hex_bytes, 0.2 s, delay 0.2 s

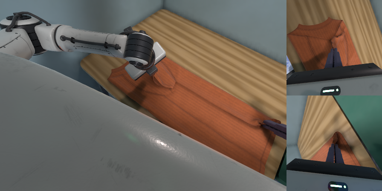R 457 477 152, -5 74 67, 0 67 -74, 4. L 29 443 378, 15 86 49, 79 -41 47, 3. Base. Head 29 60. Camera 1309, 0 87 50, 100 0 0

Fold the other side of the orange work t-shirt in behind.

800800800800800800FFF7CA7B27F577889C8C8FFF800800800800800
